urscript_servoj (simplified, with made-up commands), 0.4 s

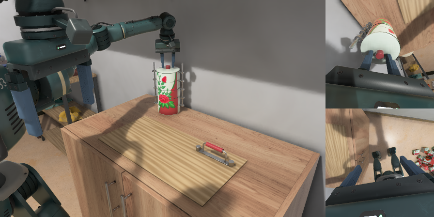R joints 130 12 -91 89 -50 98 -100, 352 17 384, 0 0 -100, 0 -100 0, 110. L joints 32 105 -34 53 89 -93 -112, 205 795 248, -9 20 -98, -91 -41 0, 38. Torso joints 365. Base. Camera 656 -242 553, -38 82 -43, 91 41 -3
right: servoj([2.2738, 0.2019, -1.5812, 1.5519, -0.8807, 1.7034, -1.7466])
right: rq_move(0)
left: servoj([0.5586, 1.8395, -0.5866, 0.9271, 1.5509, -1.6170, -1.9485])
left: rq_move(168)
set_torso([0.365])
set_base([0.000, 0.000, 0.0000])

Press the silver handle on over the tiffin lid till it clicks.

left: servoj([0.4770, 1.8456, -0.4382, 0.8956, 1.5190, -1.6810, -1.9661])
set_base([0.000, 0.000, 0.0001])
